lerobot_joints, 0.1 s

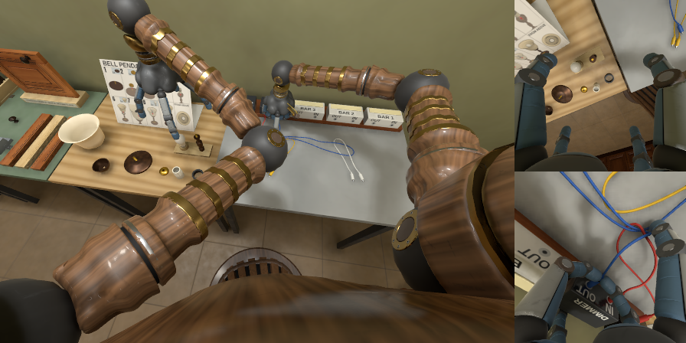R joints 40 77 -104 86 68 -71 -20, 775 -234 41, 15 -5 -99, 32 95 0, 1, tips 0 -10 163, 119 0 175, 2 11 163, -121 0 175. L joints -54 69 69 107 -74 -116 44, 657 166 287, 0 0 -100, 0 -100 0, 195, tips 0 110 179, 110 0 179, 0 -110 179, -110 0 179. Torso joints 424. Base. Camera 100 -14 800, 47 -8 -88, -18 -98 0
{"right_j1.pos": 40.4, "right_j2.pos": 76.7, "right_j3.pos": -104.5, "right_j4.pos": 85.9, "right_j5.pos": 68.3, "right_j6.pos": -71.3, "right_j7.pos": -20.1, "right_grip.pos": 1, "right_thumb_x.pos": 0.0, "right_thumb_y.pos": -9.9, "right_thumb_z.pos": 163.2, "right_index_x.pos": 119.0, "right_index_y.pos": -0.3, "right_index_z.pos": 175.5, "right_middle_x.pos": 1.7, "right_middle_y.pos": 11.1, "right_middle_z.pos": 163.2, "right_ring_x.pos": -121.1, "right_ring_y.pos": 0.2, "right_ring_z.pos": 174.6, "left_j1.pos": -53.7, "left_j2.pos": 68.8, "left_j3.pos": 68.7, "left_j4.pos": 107.3, "left_j5.pos": -74.2, "left_j6.pos": -115.5, "left_j7.pos": 44.0, "left_grip.pos": 100, "left_thumb_x.pos": 0.0, "left_thumb_y.pos": 109.8, "left_thumb_z.pos": 178.8, "left_index_x.pos": 109.7, "left_index_y.pos": 0.0, "left_index_z.pos": 178.8, "left_middle_x.pos": 0.0, "left_middle_y.pos": -109.7, "left_middle_z.pos": 178.8, "left_ring_x.pos": -109.8, "left_ring_y.pos": 0.0, "left_ring_z.pos": 178.8, "t1.pos": 423.8, "forward.pos": 0.0, "left.pos": 0.0, "turn_left.pos": 0.0}

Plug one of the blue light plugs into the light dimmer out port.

{"right_j1.pos": 40.0, "right_j2.pos": 76.5, "right_j3.pos": -104.3, "right_j4.pos": 84.5, "right_j5.pos": 68.4, "right_j6.pos": -70.9, "right_j7.pos": -21.0, "right_grip.pos": 0, "right_thumb_x.pos": 0.0, "right_thumb_y.pos": -4.7, "right_thumb_z.pos": 159.6, "right_index_x.pos": 115.8, "right_index_y.pos": -0.3, "right_index_z.pos": 177.3, "right_middle_x.pos": -0.1, "right_middle_y.pos": 3.9, "right_middle_z.pos": 158.1, "right_ring_x.pos": -116.3, "right_ring_y.pos": 0.2, "right_ring_z.pos": 176.5, "left_j1.pos": -53.6, "left_j2.pos": 68.8, "left_j3.pos": 68.7, "left_j4.pos": 107.2, "left_j5.pos": -74.2, "left_j6.pos": -115.5, "left_j7.pos": 44.1, "left_grip.pos": 100, "left_thumb_x.pos": 0.0, "left_thumb_y.pos": 109.8, "left_thumb_z.pos": 178.8, "left_index_x.pos": 109.7, "left_index_y.pos": 0.0, "left_index_z.pos": 178.8, "left_middle_x.pos": 0.0, "left_middle_y.pos": -109.7, "left_middle_z.pos": 178.8, "left_ring_x.pos": -109.8, "left_ring_y.pos": 0.0, "left_ring_z.pos": 178.8, "t1.pos": 423.7, "forward.pos": 0.2, "left.pos": 0.0, "turn_left.pos": 0.0}
